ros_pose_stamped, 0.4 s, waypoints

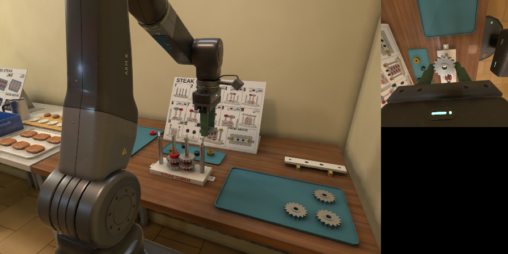R 467 -57 178, 0 0 -100, -100 -1 0, 53. Base. Camera -153 -271 443, 85 37 -37, 40 -92 -1
pose: {position: {x: 0.4673, y: -0.0568, z: 0.1784}, orientation: {x: 0.711, y: -0.703, z: 0.003, w: 0.000}}
gripper: {position: 0.0534}
base: {forward: 0.0000, left: 0.0000, turn_left: 0.000}

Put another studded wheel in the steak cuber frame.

pose: {position: {x: 0.4577, y: 0.0619, z: 0.1644}, orientation: {x: 0.711, y: -0.703, z: 0.000, w: -0.001}}
gripper: {position: 0.0426}
